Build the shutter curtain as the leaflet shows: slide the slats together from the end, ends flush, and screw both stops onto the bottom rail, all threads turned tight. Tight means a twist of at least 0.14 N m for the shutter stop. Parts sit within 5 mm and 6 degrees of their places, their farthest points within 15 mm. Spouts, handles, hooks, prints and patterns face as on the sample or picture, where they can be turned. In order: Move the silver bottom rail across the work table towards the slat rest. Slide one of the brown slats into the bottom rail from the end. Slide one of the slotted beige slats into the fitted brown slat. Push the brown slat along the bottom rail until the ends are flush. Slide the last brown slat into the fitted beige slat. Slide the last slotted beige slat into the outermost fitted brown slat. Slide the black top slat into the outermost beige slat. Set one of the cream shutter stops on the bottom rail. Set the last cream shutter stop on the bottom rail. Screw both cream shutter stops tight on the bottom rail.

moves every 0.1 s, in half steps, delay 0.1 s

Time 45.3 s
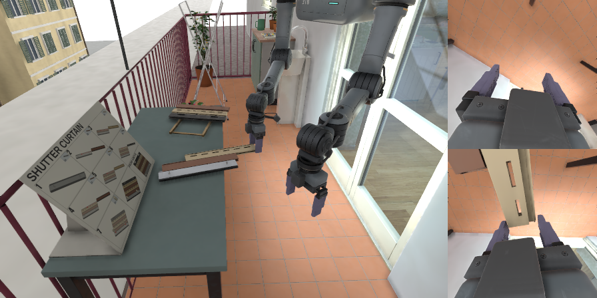C533 R531655496500600500475500597063e566577575 L552636389500600500450500587094e612573456

R521500500500506500500
R517500491500516500500
R513498480498524499500
R511500476500530500500
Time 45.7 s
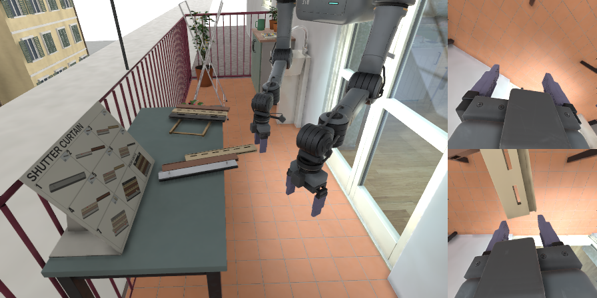C533 R535655494500600500485500599063e568577575 L552636389500600500450500587094e612573456

R507500474500530500500e495498476
R505500475500528500500
R503500483500520500500
hold
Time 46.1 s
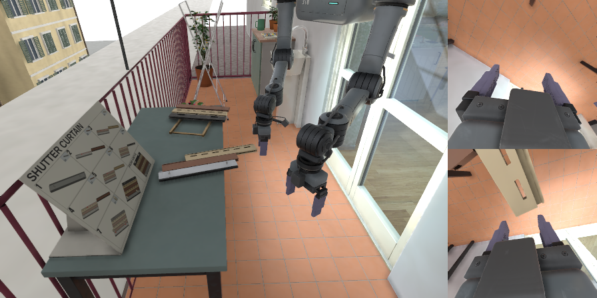C533 R536655489500600500505500600063e568577570 L552636389500600500450500587094e612574456

R500500500500502500500
hold
hold
R490500497500504500475
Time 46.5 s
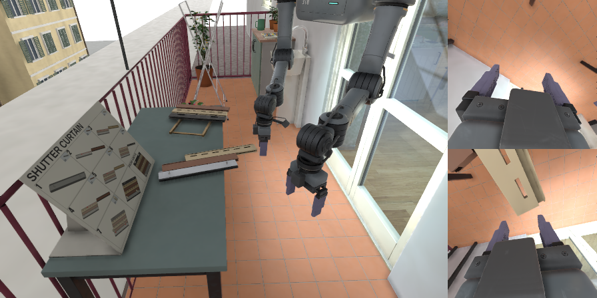C533 R536655489500600500506500600063e568577570 L552636389500600500450500587094e612574456

R480500495500508500500
R472500493500510500500
R466498490500510500500
R455498486
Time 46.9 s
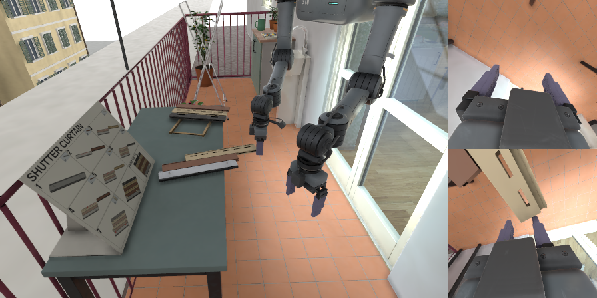C533 R531655488500600500513500599038e566576566 L552636389500600500450500587094e612574456

R442500486
R435500484
R436500483
R440500485e463488472
